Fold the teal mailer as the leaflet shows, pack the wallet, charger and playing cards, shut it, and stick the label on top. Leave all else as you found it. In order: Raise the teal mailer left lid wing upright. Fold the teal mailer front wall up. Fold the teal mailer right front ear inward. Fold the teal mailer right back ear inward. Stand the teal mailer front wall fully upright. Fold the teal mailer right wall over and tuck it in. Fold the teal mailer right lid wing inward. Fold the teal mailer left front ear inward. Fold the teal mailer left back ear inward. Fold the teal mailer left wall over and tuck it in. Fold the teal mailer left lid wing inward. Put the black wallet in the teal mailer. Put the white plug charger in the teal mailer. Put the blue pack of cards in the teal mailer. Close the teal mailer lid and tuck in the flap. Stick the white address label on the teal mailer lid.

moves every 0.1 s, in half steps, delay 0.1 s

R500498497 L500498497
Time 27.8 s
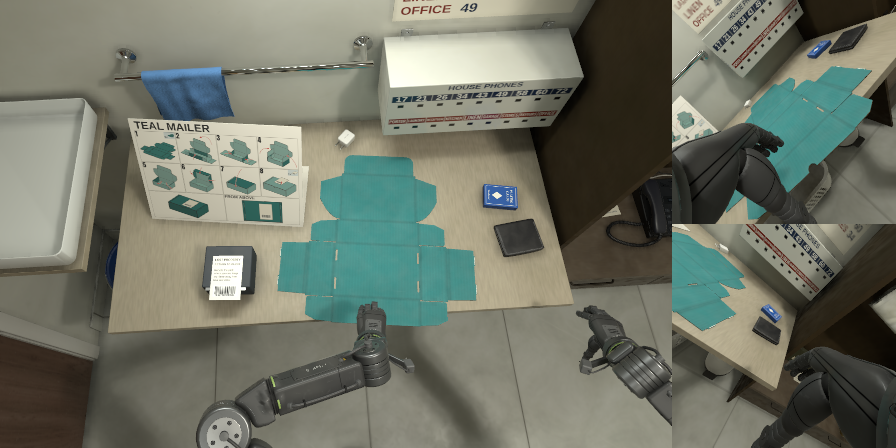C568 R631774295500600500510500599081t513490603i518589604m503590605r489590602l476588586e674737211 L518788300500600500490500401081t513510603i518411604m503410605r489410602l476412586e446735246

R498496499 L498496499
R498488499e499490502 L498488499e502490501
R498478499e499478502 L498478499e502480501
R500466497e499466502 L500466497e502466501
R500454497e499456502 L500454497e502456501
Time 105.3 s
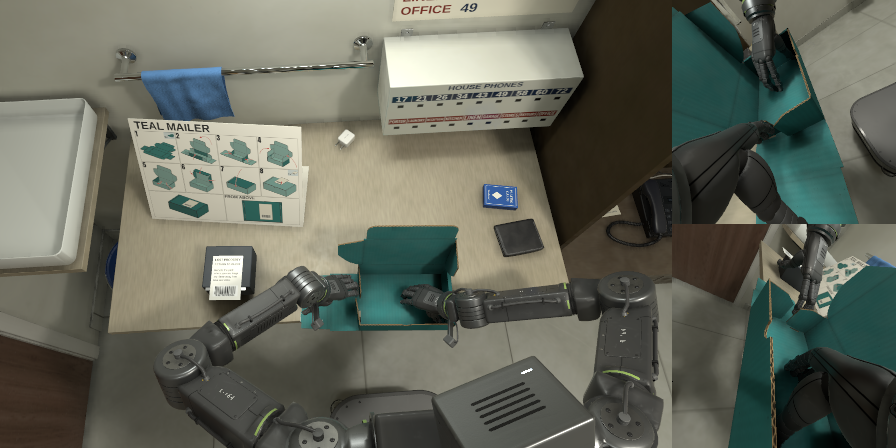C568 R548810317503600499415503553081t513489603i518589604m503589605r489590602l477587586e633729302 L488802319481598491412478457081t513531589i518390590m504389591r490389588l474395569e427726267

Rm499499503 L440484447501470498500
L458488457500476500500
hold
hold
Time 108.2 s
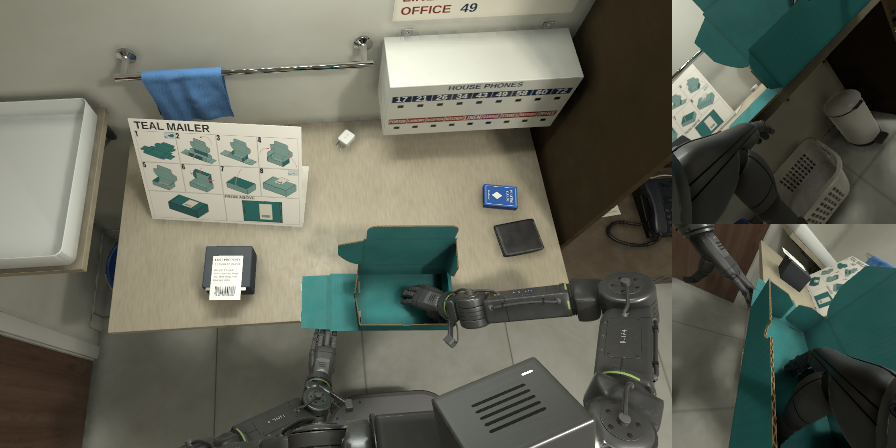C568 R549810317503600499415503553081t513489603i518589604m503590605r489590602l477587586e633729302 L490829291503597522488523403081t513531589i518390590m504389591r490389588l474394569e433747230

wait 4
L500500503
hold
Rm500498502
hold
hold
L503472503t500495505i500505505m500505505r500507505l502505506
L503444505499502502500t500490509i500511509m500511509r500512509l502509510
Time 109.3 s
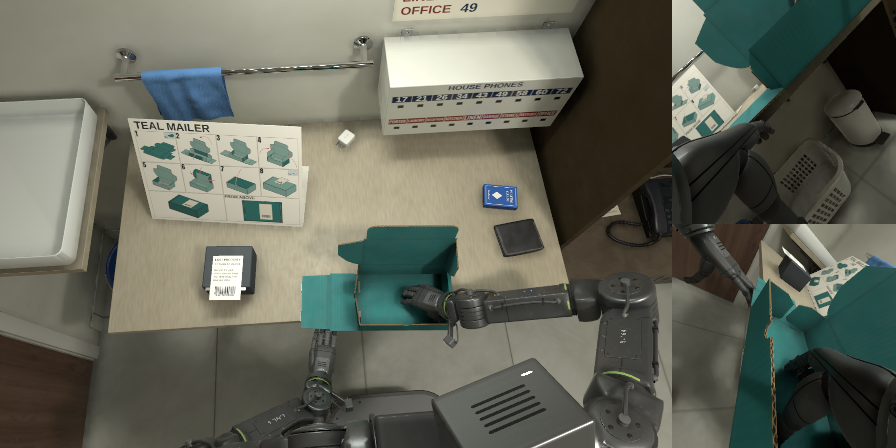C568 R549810317503600499415503553081t513489603i518589604m503590605r489590602l477587586e633729302 L490829291503597523488523403081t513530590i518391591m503391592r490390589l474396571e433747230

L498426509497510500500t500489508i500513509m500512509r500513509l502510510
L493426512494520500500t500492505i500515509m500513508r500512508l501511509
L486430517486534504500t500495503i500513507m501513506r500512506l500510508
L482434521475544508500t500497502i500512505m500512503r500512504l500510507
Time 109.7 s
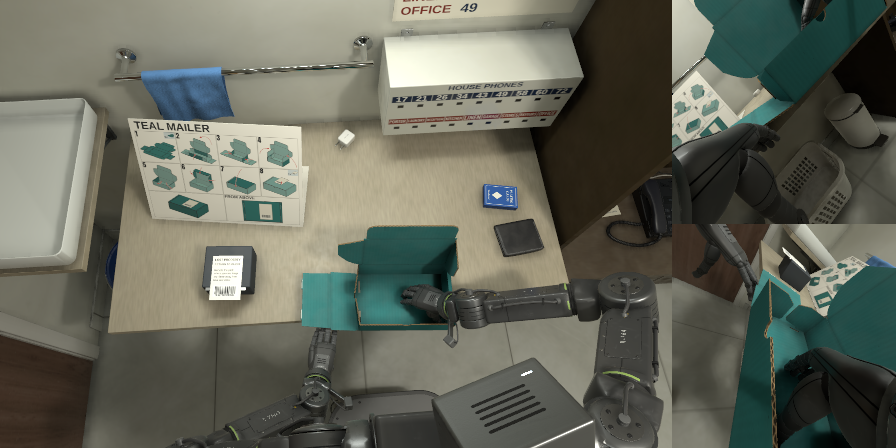C568 R549810317503600499415503553081t513489603i518589604m503590605r489590602l477587586e633729302 L490818292504598520480520404081t513519599i518408603m503410605r490407600l476409584e427739232

L480434527466554513500t500496503i500512503m500510501r500511502l500509505
L480432533462560515500t500494503i500509501m500510500r500511501l501508504
L486434535466566516500t500491504m500504500r500504500
Rm501496502 L493436539472570515500t500488503i500504500m500504500r500503499
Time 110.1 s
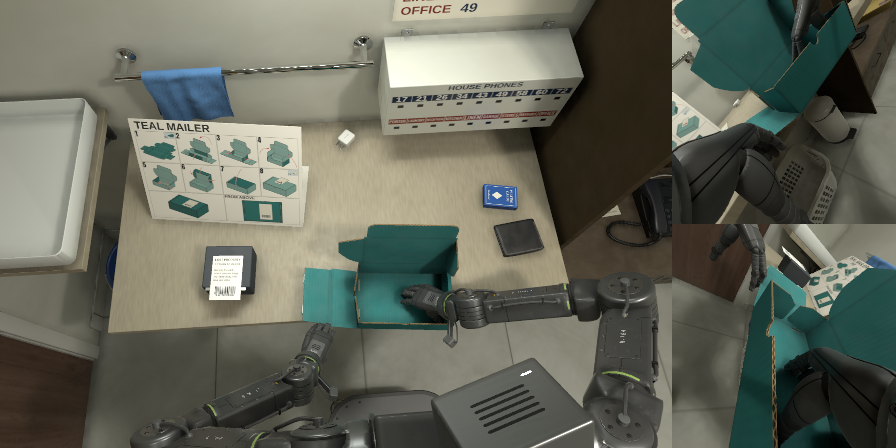C568 R548810317503600499415503553081t513489603i518589604m502592605r489590602l477587586e633729302 L487810295500600503456503410079t513514602i518420606m503423606r490423603l477419589e420726243

Rm502495502 L503442539481574510500t500488502i500504500r499501499l500503501
Rm503494503 L514448543491576505500t500491501i500504500l500502501
Rm503492503 L525456545500580497500t500496500
Rm504491503 L535462545506580490500t500496500r500499500e509474567
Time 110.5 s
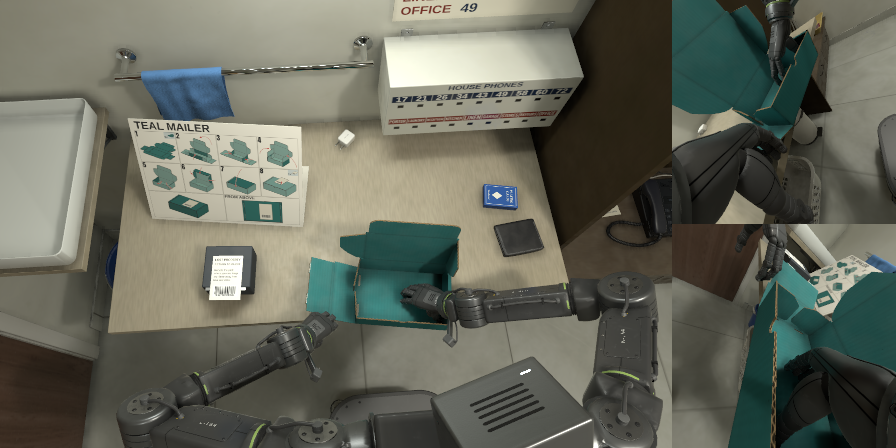C568 R549810318503600499415503553081t513489603i518589604m500595604r489590602l477587586e633729302 L486802300493600494426491433063t513500605i518425605m503425606r489425602l477429593e419719252

Rm504489503 L535472545507580485500e514484567
Rm505488503 L532480545508576481500t500501500e518492565
Rm505487503 L528488544508570478500t500496500i500503500m500502499
Rm506487503 L528490542509564471500t500489500i500507500m500504499
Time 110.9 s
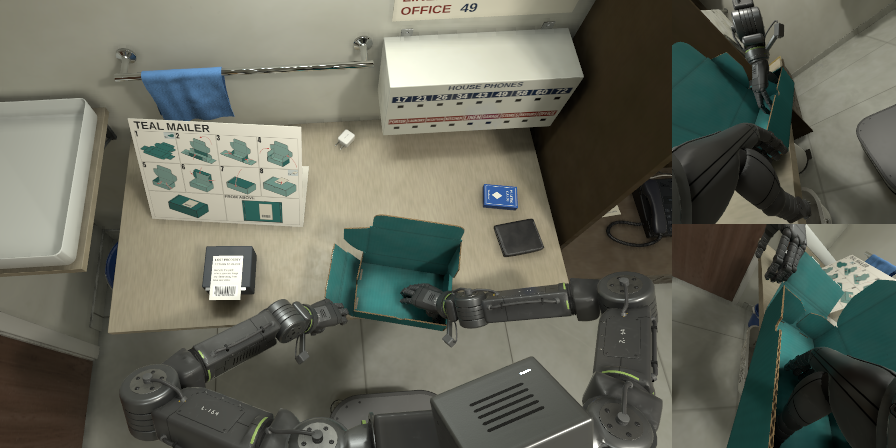C568 R548810318503600499416503553081t513490603i518589604m500593604r489590602l477587586e632729302 L491798307500600499404500472059t513498605i518426605m503426605r490425602l479428593e421717261

Rm506486503 L522488536508552462500t501482500i500509500m500505500
Rm506487503 L516484534506540453500t500502500i500497500m500498501l498496499
Rm505487503 L510480529505524444500l498496499
L507478526505512439500l499496499
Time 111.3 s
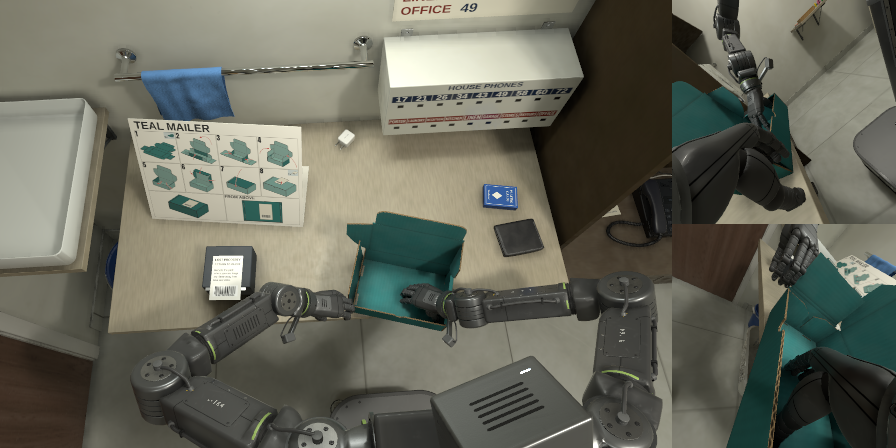C568 R548810318503600499415503553081t514491603i518589604m505589605r489590602l477587586e633729302 L494796312521598499402521497052t513492605i518428606m503427606r491427602l477426592e423722263

Rt498498499 L508480525503504434500t500504499r498497500l499495498
Rt498497498m502491503 L509482526503500434500r497497500
Rt498495498 L519486527503498434500l500496499e537574490
Rt498493497m501493503 L527490527503496437500r497496500e547586490
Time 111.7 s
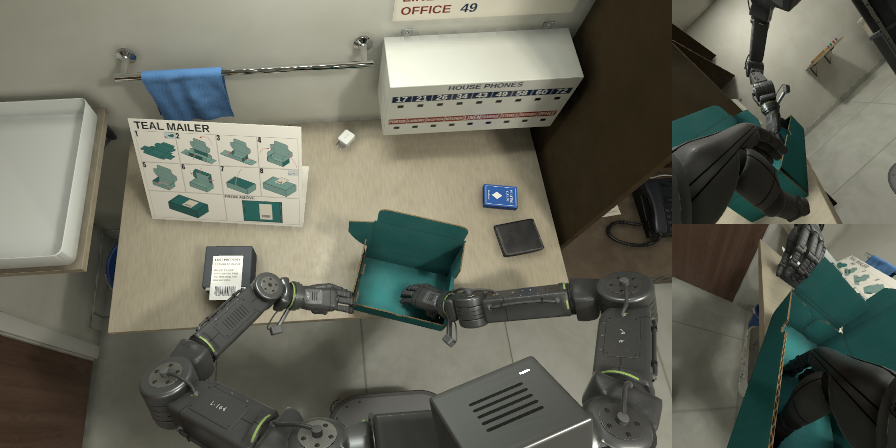C568 R548810318503600499415503553081t513492603i518589604m506586605r489590602l477587586e633729302 L496793314549587499413549500057t513496604i518426606m503426606r491427602l476424592e426730261

Rm501494503 L533496525502496442500r496496500e558590494
Rm501496502 L539502522501496449500l501498499e564588499
Rm501496502 L544506522500498463500r496496499l501501501e560572503
Rt498493497m501497502 L549506520l501502501e553556505
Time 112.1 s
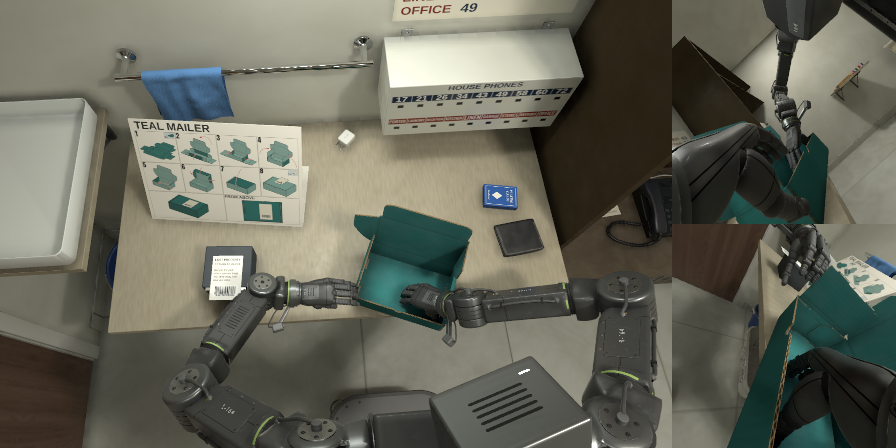C568 R548810318503600499415503553081t513492604i518589604m505586606r489590602l477587586e632729302 L501792318572569501431572500058t513496604i518426606m503426606r490427602l476421590e435743261

Rt499494497m501498502 L554506517r497494499l500503501
Rm501499502 L554504514499498502500r497493500
Rm501500502 L549504510499498520500e510510503
Rm501501501 L540506508499500538500r497495500e492490506
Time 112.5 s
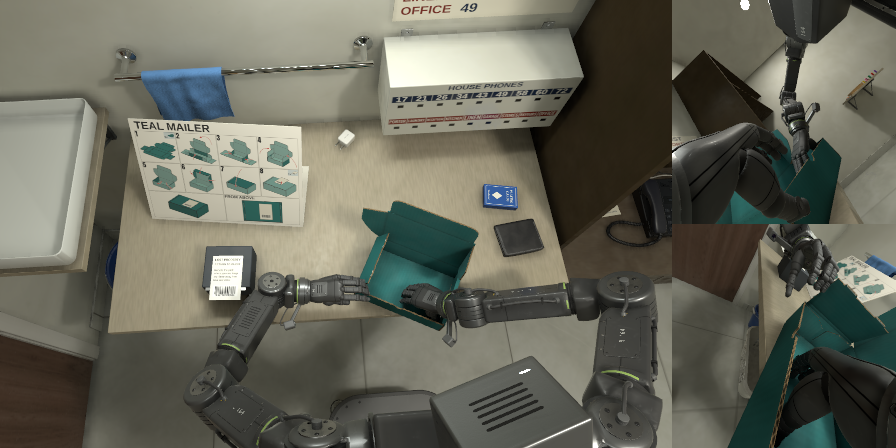C568 R548810318503600499415503553081t512490603i518589604m504585606r489590602l477587586e633729302 L509792320575566501434575500058t513496604i518426606m503426606r489425602l476424591e440748261

Rm501502502 L533506507498500556500l501499500
Rm501503501 L528508508499500564500r498495500
L525510505499500567500
Rm502502501 L523514504499498567500l502500500
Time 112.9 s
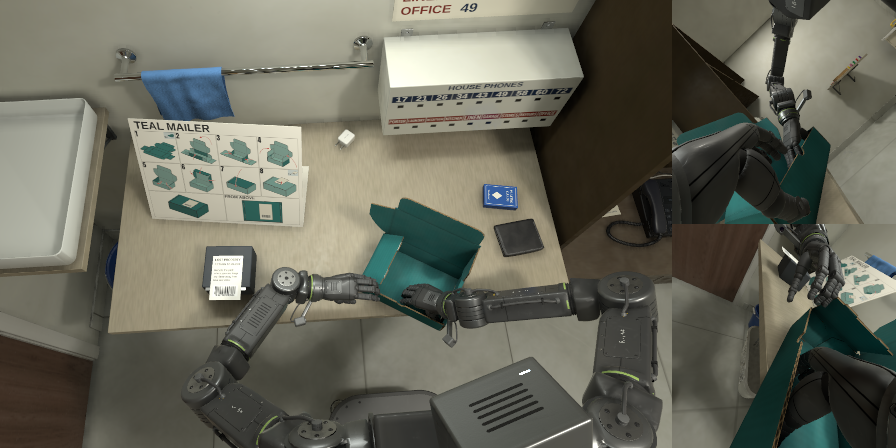C568 R548810318503600499415503553081t512489602i518589604m503589605r489590602l477587586e633729302 L513794321553585500415553500058t513496604i518426606m503426606r489424602l476423591e436743264

Rt500496498 L522516502499498567500
Rt501496498m502501502 L518516500499498564500r498496499
L514512502501498548500r497496499
Rt501495498m502500502
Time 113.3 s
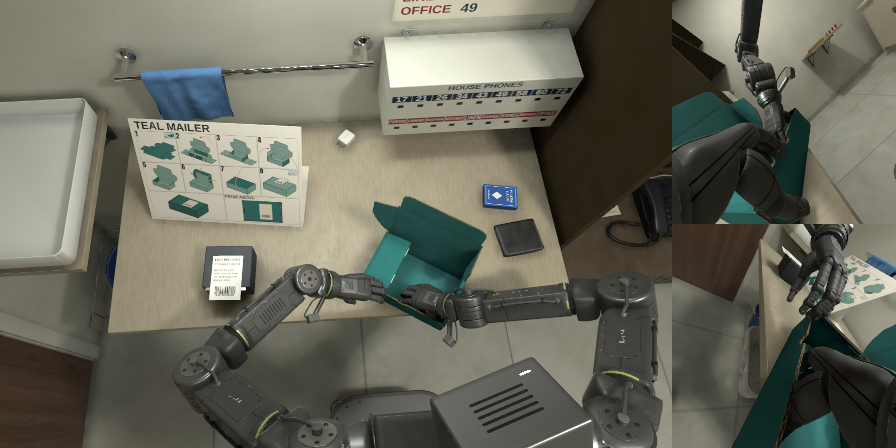C568 R548810318503600499415503553081t512490602i518589604m503590605r489590602l477587586e633729302 L514797320526597500403526499058t513496604i518426606m503425606r490426602l477423591e435736271

hold
Lr496494500
Rt502495498 L506510505496500505500
hold
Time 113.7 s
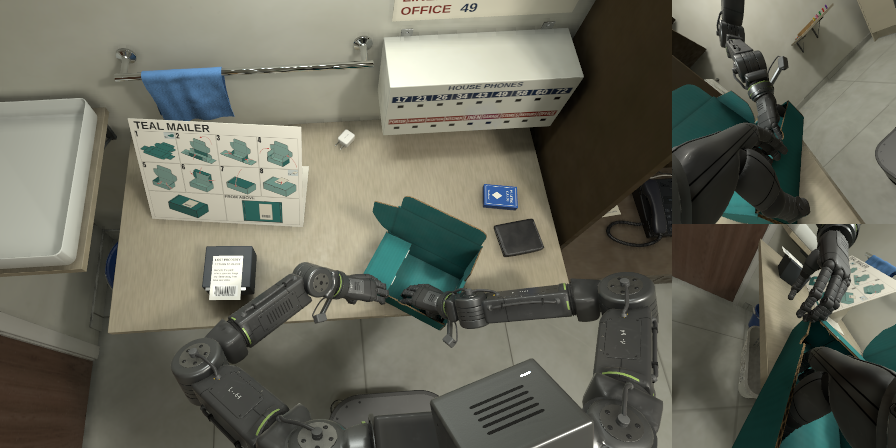C568 R548810317503600499415503553081t512490602i518589604m503590605r489590602l477587586e633729302 L514796320519598502402519499058t513496604i518426606m503425606r490426602l477423591e435735272

Lr495493500
Lr495493501
Rt502495498 L505510504t500496500i500502500m500503499r497500501l500503501
L502516501492500506500t500494500i500504500m500505499r499505501l500505501
L497522500487500510500t500494500i500504500m500505500r499505500
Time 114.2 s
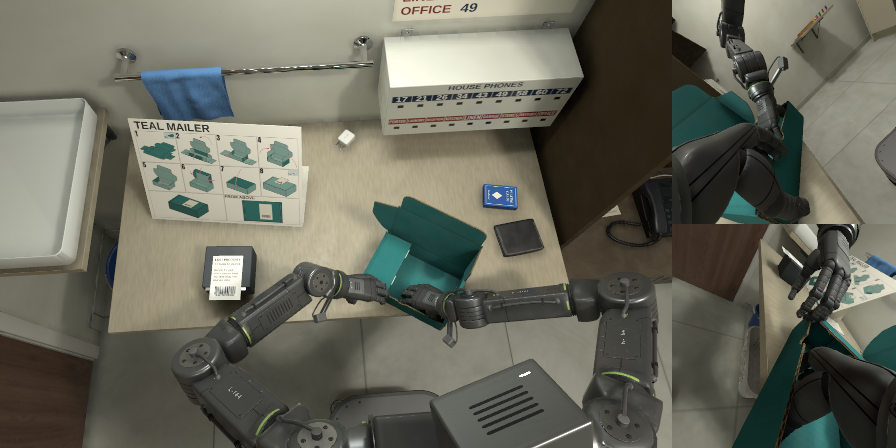C568 R548810317503600499415503553081t512490602i518589604m503590605r489590602l477587586e633729302 L514796320519598501402519500054t513494604i518427605m503427605r490427602l477425592e435735272

Rt503495498 L494528498480502512500t500495500i500504500m500505500r499505500l500504500
Rm503499501 L491534498476502513500t500495500i500505500m500505500l500504500
L490540499474502515500i500505500m500505500l500505500
L490546499474502515500t500496500i500505500m500505500l500506500
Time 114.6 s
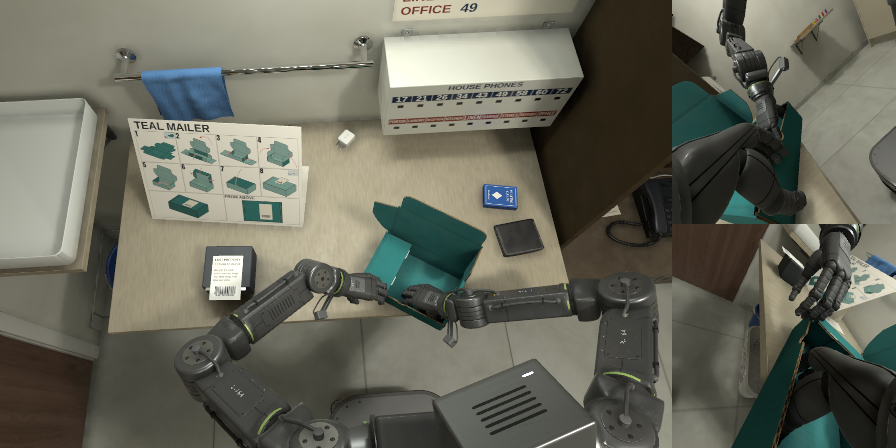C568 R549810317504600499415504553081t513491603i518589604m503591605r489590602l477587586e632729302 L514796320517598494401517500040t513487604i518434606m503435605r490425599l477429591e436735274

L490550497473502517500t500497500i500505500m500505500l500506500
Rm502497502 L488556495472502518500t500497500i500505500m500505500l500506500
L488558493470502520500t500497500i500506500m500505500r498506505l500507500
L488562493471502522500t500497500i500506500m500505500r498505506l500507500
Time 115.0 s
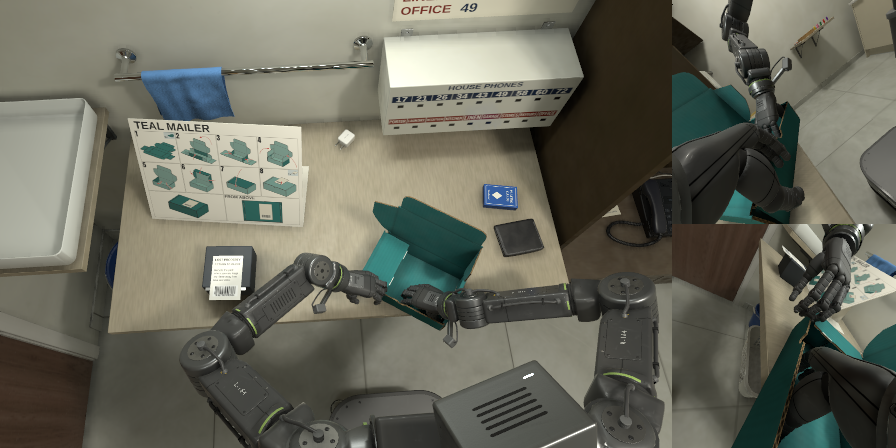C568 R549810317504600499415504553081t513491603i518589604m503591605r489590602l477587586e632729303 L513797320516598486401516499032t513484604i518439606m503440605r492421596l477433591e438735277

R499502504500500500500 L500502506500500500500t499500500i500498500m500497500r498515506l500502500
Rm503496502 Lr497520507
L506502502r497526506l500501501
Rt501495498 Lt500501500r497523504
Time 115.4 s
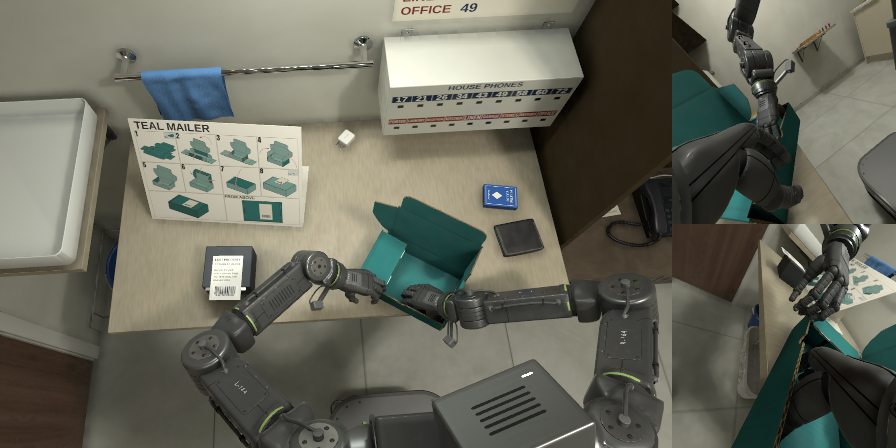C568 R548810318502600500415502553081t515488602i518589604m505588606r489590602l477587586e633729302 L513796321520597487402520499032t512483604i518439606m503438605r492425601l477436592e438736275

Rt500496498 Lr497521502
Rt499496498m500499500 Li500501500r498517500
R504508495494498495500t498496498 L490530494480500517500t500496500i500506500m500505500r499506499l500504500
R508516494491498492500t498497499m500499500 L479550488457502532500r500507498
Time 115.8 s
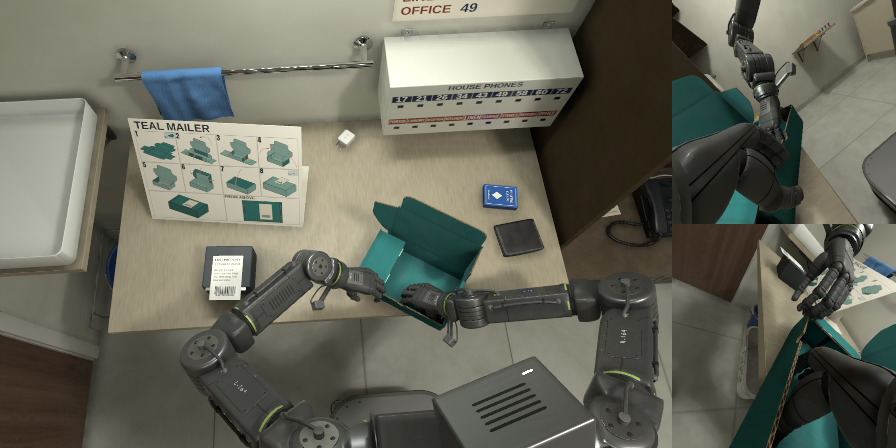C568 R548810318503600500415502553081t515488602i518589604m505589606r489590602l477587586e633729302 L514795321519597487402519500033t512483604i518439606m503438605r490435603l477436592e438735276

R509518492491498489500 L476558485451502537500t500496500i500506500m500505500
Rt498496498m500499500 L479556485459502533500t500496500i500506500m500505500r499505501l500504500
R508522496t497495497 L482556487t500496500i500506500m500505500r499505503l498504500
R498504506500500500500m501495503 L498504506501500498500t500499500i500497500m500498500r498510504l497504500
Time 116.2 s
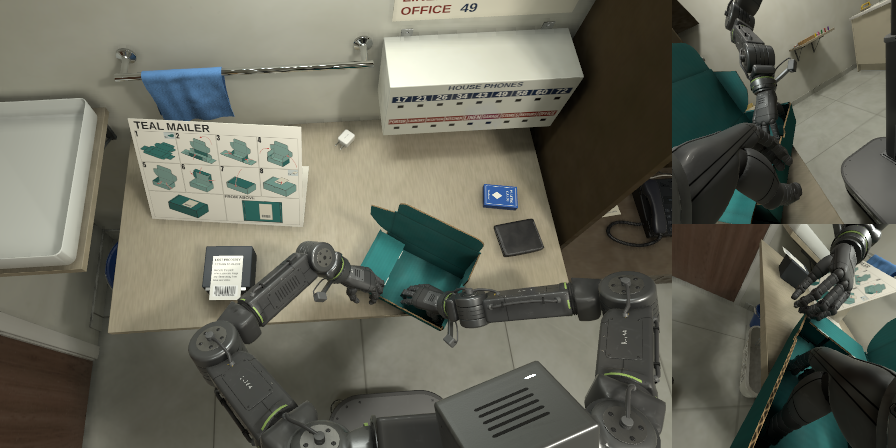C568 R549809317504600499415504553081t515492604i518589604m503593603r489590602l477587586e632728303 L512796320508595470400508499019t513478604i518447606m504446605r489429600l481435592e442735281

Rt497493497m501494504 Lt500501500r502514502l496507500
Rm500494504 Lm499494500r503519501l495508500
Lr503517499l495505500
Rm498497501 L500492497m499495501r503520497l498501500
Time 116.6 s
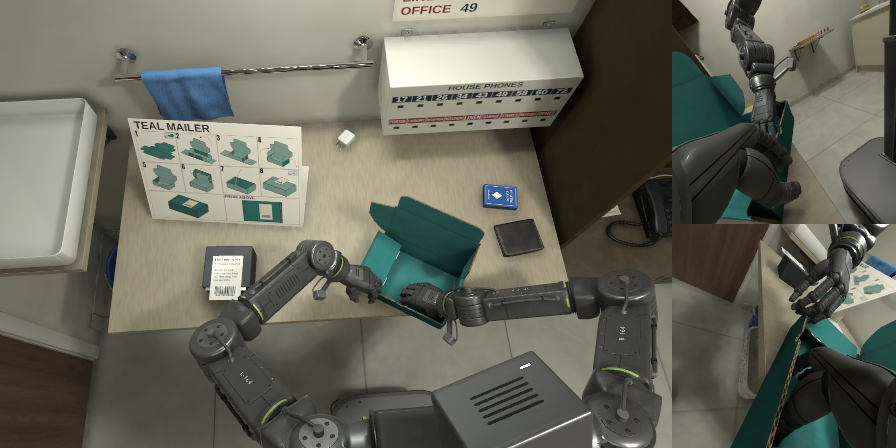C568 R548810318503600499415503553081t512489602i518589604m505589606r489590602l477587586e633729302 L512796321511595472401511499022t512478604i518443606m504444605r488433604l477441591e441735280

Li500502500r502516497l500501500
R505506497495500496500 L497510497495498506500t500496500i500507500m500503501r501512498l501506500
R509514492494500492500m499499500 L494524492489498509500r501511498l501505500
R511518491494500492500t500495498 L492528488488498511500t500496500i500507499m500504500l500505500
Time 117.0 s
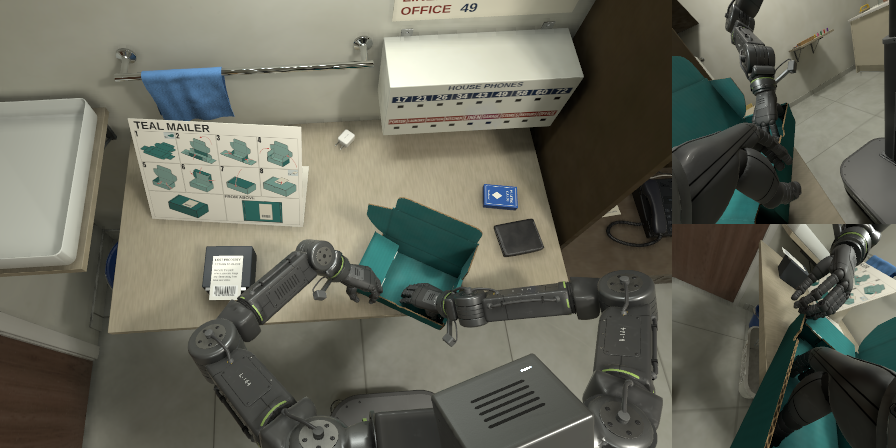C568 R548810318504600498415504553081t512491603i518589604m504588606r489590602l477587586e632728303 L512795321510595472401510499018t512477604i518447606m504444605r489439604l477446592e441735280

Rm499499500 L492528488t500496500i500507499m499505500l500505500
L491526489t500496500i500506500m499504500
R509516495 Lt500496500i500505500m499504500l500505500
Rm500495501 Lt500496500i500504500m500505500r502511498l500506500
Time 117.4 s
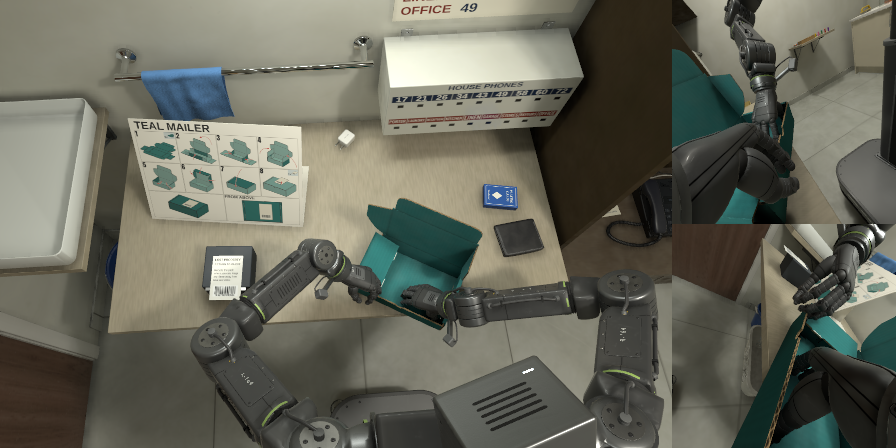C568 R549810317505600497415505552081t513494604i518589604m503592604r489590602l477587586e632728303 L512795321508595470400508499008t513472604i518455606m504448605r488440604l477448592e442735281

Rt500491496m500494502 Lt500496500r502511498l500506500
Lt500496500m499505500r502511498l500507499
Rm500492503 Lt500496500m499505500
Lt500495500m499505500r502512498
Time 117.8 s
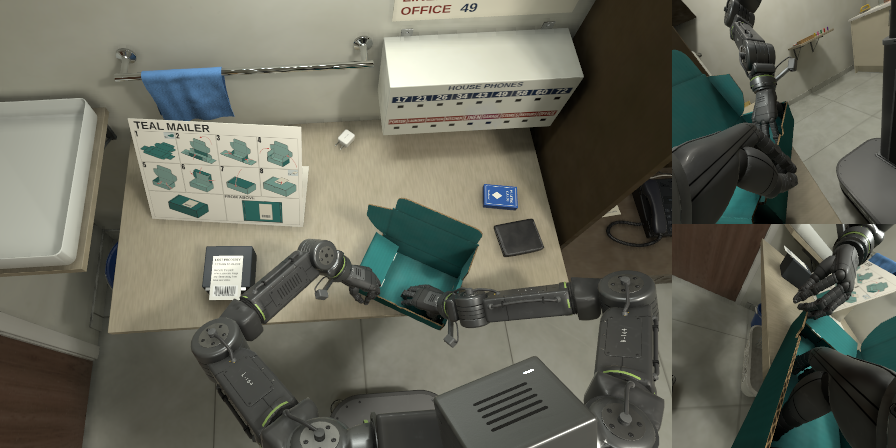C568 R549810317504600498415505552081t514495604i518589604m503593604r489590602l477587586e632728302 L512796321508595470400508499000t513467605i518457606m504454605r487440604l481451592e442735281

Rm500491503 Lt500495499i499503499m500501500r502515498
Lt502484493i499509496m500503498r502518498
Rm499490504 Lt502486494i499508497
Rm499489504 Lt501493497i500505498m500501499
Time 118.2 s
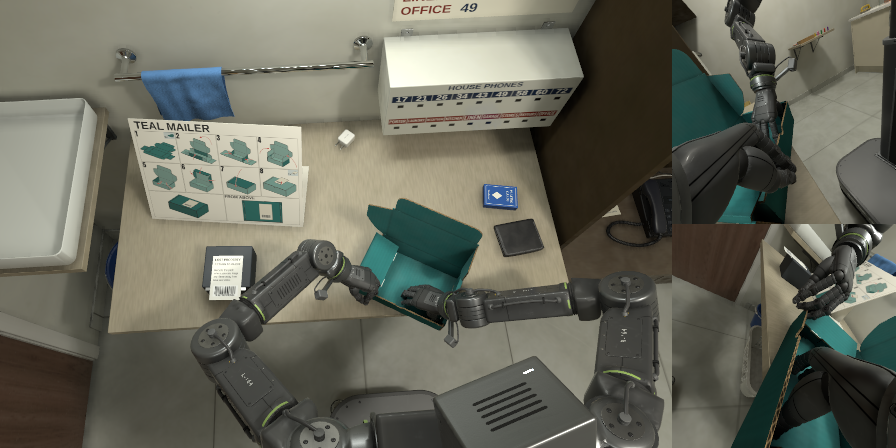C568 R549810317504600498415504552081t514495604i518589604m504593604r489590602l477587586e633729302 L512796320508595470400508499000t512462603i518457606m503457604r486440606l480456591e442735281

Lt501498500i499504499m500500501
R505514497m499489503 Lt501498499i500503499m500500501
Rm499488503
hold
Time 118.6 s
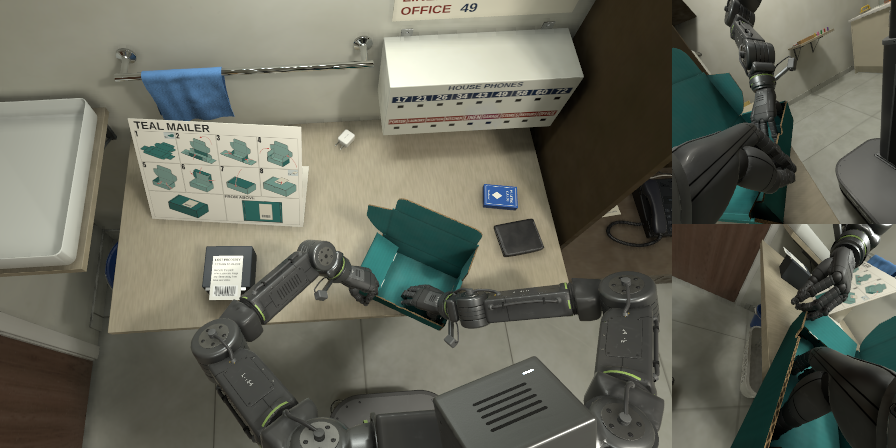C568 R549810317504600498415504552081t514495604i518589604m503592605r489590602l477587586e633729302 L512796320508595469400508499000t512464604i518457606m503457605r486440607l480456591e442735281

Rm499487503 Lt501497499m500500499
Li499503499
R505512497494500492500t498491496 L495510496496500505500
R504508498494498492500m499486503 L500500497499498502500
R506506500493492489500 L501498493499492502500
R507504504492484488500 L503498484499482502500l497500501
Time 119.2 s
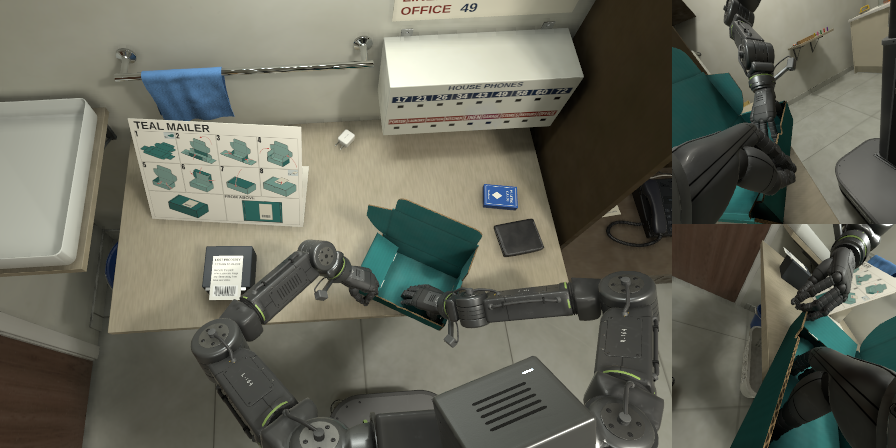C568 R549810317504600498415504552081t513493603i518589604m503591605r489590602l477587586e632728303 L512796320508595470400508499000t512464604i518457606m503457604r485441607l480456591e441735280

R510504506490474484500t498492497m500487503 L505500473499472502500
R514504509490466481500 L507500464500462503500e464488462
R515504513490460478500 L509502458499456502500
R516504516491456477500e437428554 L513502453499450502500r504515495
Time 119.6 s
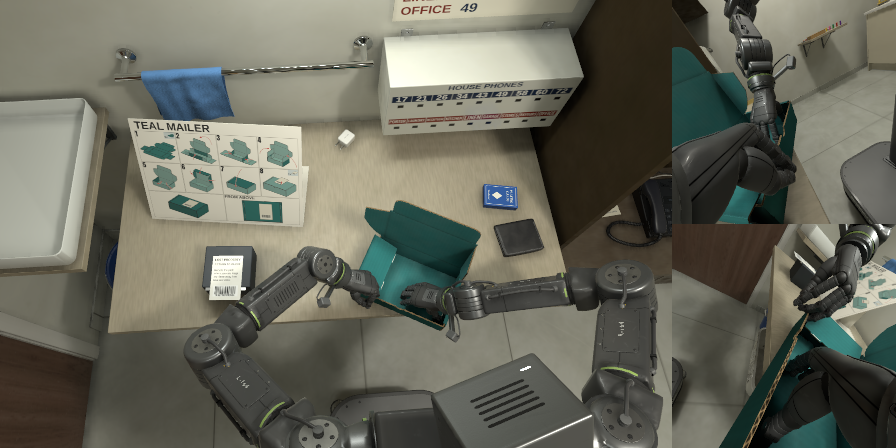C568 R549809318511599496408511537081t513491603i518589604m505587606r489590602l477587586e628720309 L514796316513595472402508482000t512464604i518457606m503457604r486443607l478457592e437734276

R515504520492456475500e433436548 L517502454499450502500
R513504522492456475500m497493501e435448540 L520504454499450502500
R512504520494458476500m497496501e444464529 L523502457497452500500
R510504519497462479500m496499501e459482518 L524502462498456499500r503513496
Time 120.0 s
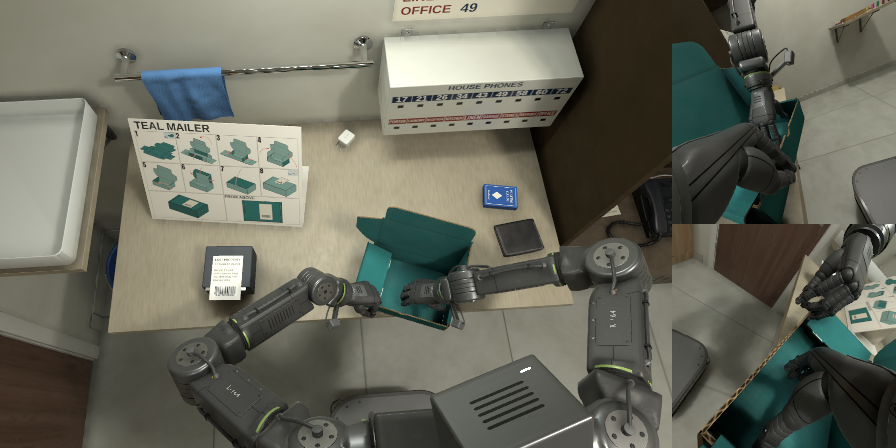C568 R550808321520598496403520516081t512488602i518589604m505581606r489590602l477587586e620711315 L516796311518595476408507461000t512465604i518457606m503459604r486444606l477456592e432733269

R510504513497472485500m496502501e474496509 L520502470498468499500
Rt500500501m496504501
Rt501502502m496506501 Lr503512496
Rm497508500
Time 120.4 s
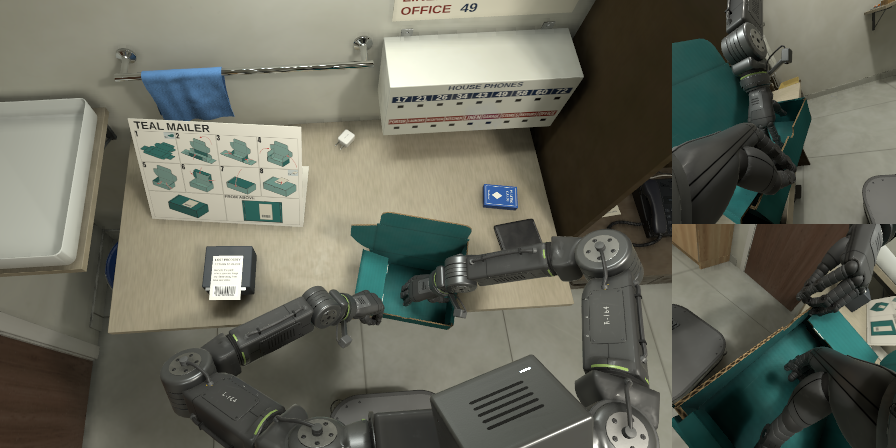C568 R551807323527596499404527501081t512487602i518589604m503580606r489590602l477587586e617710316 L519796307523595479416508446000t512465604i518457606m504460603r487446606l477456592e430733266

Rt501502501m497510500
Rm498511500
Rm498512499 Lr503510496
R511512493500512500500m499513499e515516492
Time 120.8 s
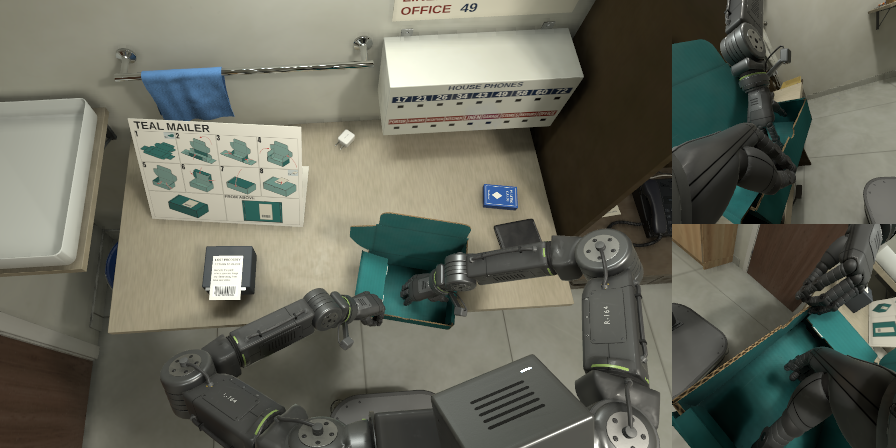C568 R551807323527596499404527501081t513489603i518589604m502584606r489590602l477587586e617710316 L519796307523595479416508446000t512465604i518457606m504460603r487446605l477456592e430733266

R522514487500526506500m500513499e543534476
R523518482501536511500m500513499e562550463 L505504491497494500500t501495499i499504499r502509497
R520522480501542514500m500513499e564560455 L509504484497486500500
R514524478503544515500e558566449 L515504473499480502500t501496499i500503499
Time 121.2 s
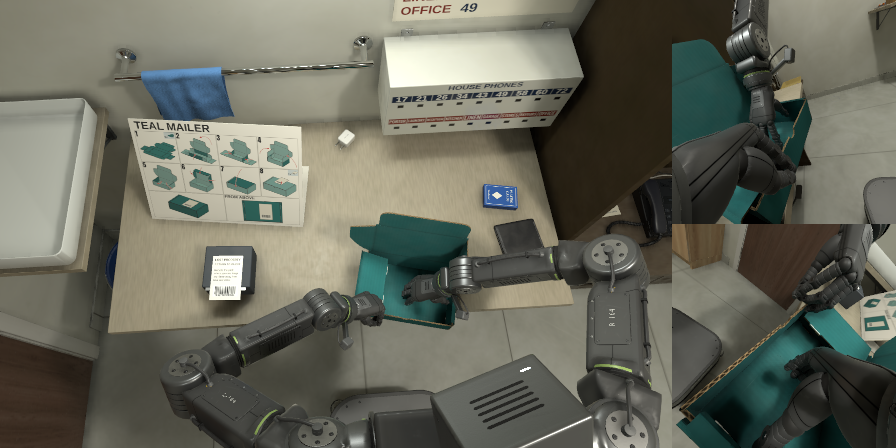C568 R553808322521598497403521513081t511493604i518589604m502589605r489590602l477587586e626715312 L519796307523595479417508445000t512465604i517458605m504460603r487446605l477456592e430733265

R508526478504546514500t502495499m500510499e551570446 L520504467499474502500
R505526481505546512500t502494498m499507499e543570445 L521504465499472502500
R503524484504542511500t502494498m498504500 L521504468497472500500
R503522490503532505500t502494498m497500500 L518488476498480499500i500502499r503509497
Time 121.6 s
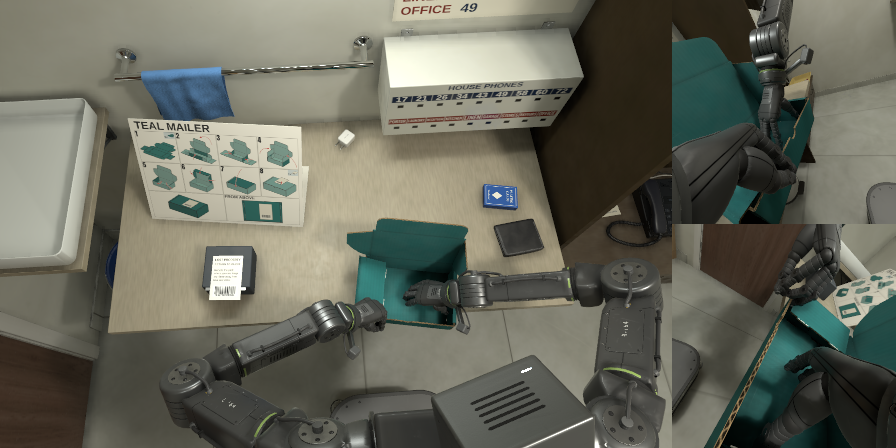C568 R552809318509599496407510535081t512491604i518589604m505598604r489590602l477587586e634725303 L521796303525595482424508435000t512465605i518458605m504460603r487446605l477456592e430737260

Rm496498502 L511468483498488499500t500496498
Rm496495502 L500456482
Rt499501500m496493503 L488454471i500501500r502507497
Rt499502501m497490503 L474464460
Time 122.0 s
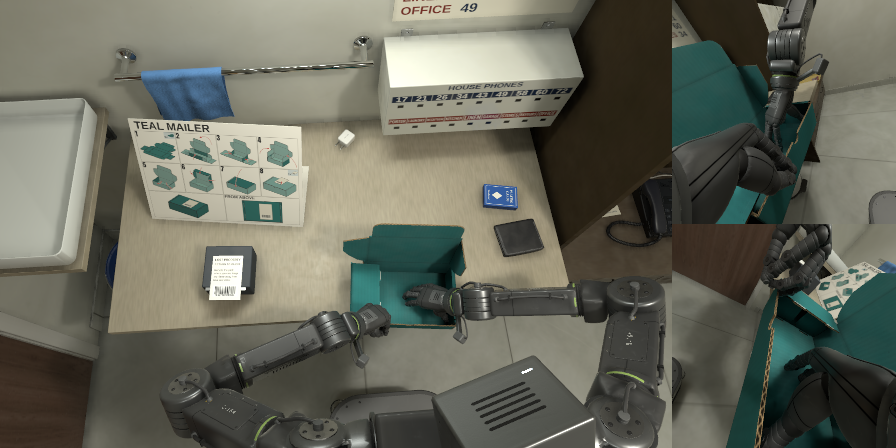C568 R552810318505600497411506544081t514487602i518589604m504601602r489590602l477587586e636729300 L523791300526595484429508430000t511466604i518460605m503457604r489452603l477456592e429736257

R506512500497502495500t499505501i500499500m499490502 L465474455
Rt499510503i499496502m500488503 L470486464
Rt500501500i499500500m501489503 L481494476r500499500
R507510498m501487504
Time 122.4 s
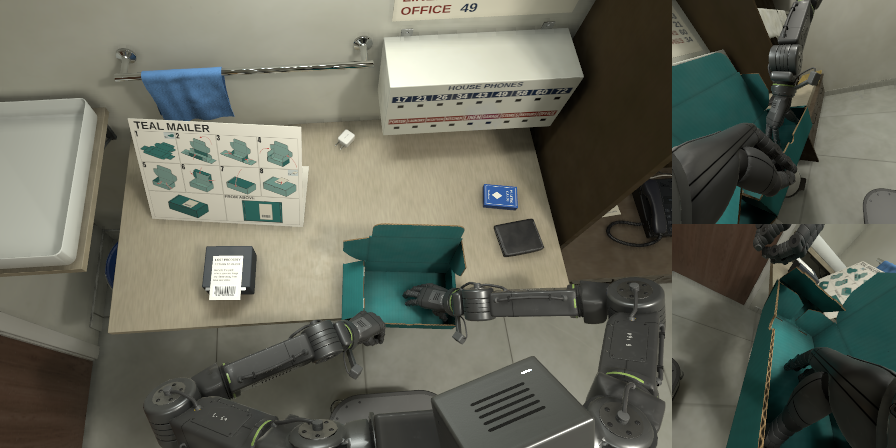C568 R552810318505600497411505545081t513494605i518588605m503600602r489590602l477587586e636729299 L518787294527595484429508430000t511465604i519458605m503457604r490454602l477456592e424731252

Rm500485504
Ri499501499m500483504
Rt500499500m500481505
Ri499502499m500481504 Li499502499
